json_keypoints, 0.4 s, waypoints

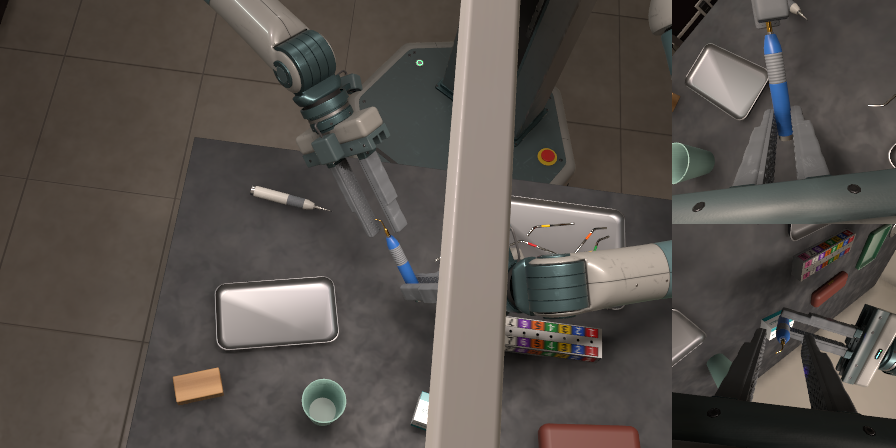R 619 177 173, 20 80 -57, -32 61 73, 40. L 642 265 116, 17 -61 -78, -96 7 -26, 17. Camera 1095 429 1326, -34 -24 -91, -66 75 5
{"right": {"points": [595.5, 81.8, 241.7, 628.9, 159.0, 151.0, 609.7, 195.4, 194.9]}, "left": {"points": [622.1, 337.1, 209.4, 624.5, 265.7, 111.2, 659.9, 263.3, 120.7]}}

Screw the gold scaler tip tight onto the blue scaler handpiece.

{"right": {"points": [574.9, 34.2, 272.0, 608.2, 111.4, 181.2, 589.1, 147.8, 225.1]}, "left": {"points": [624.4, 331.2, 210.2, 636.0, 261.1, 113.0, 655.7, 260.2, 118.1]}}
